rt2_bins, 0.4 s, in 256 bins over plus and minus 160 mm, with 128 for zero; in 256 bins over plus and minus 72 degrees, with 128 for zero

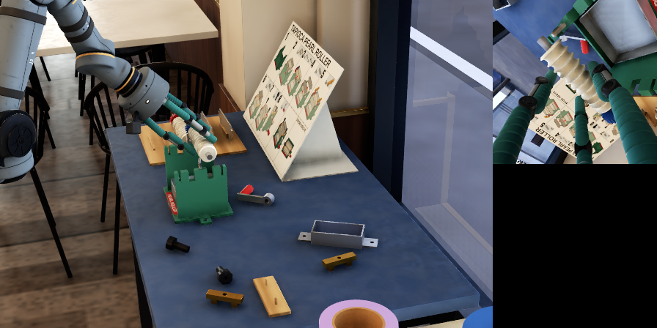R 600 109 159, 70 1 -71, -71 -1 -70, 55. Base. Camera 317 -1519 880, 21 88 -43, 97 -24 -4

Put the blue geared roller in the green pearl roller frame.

0 128 127 107 128 128 128 162 128 128 128
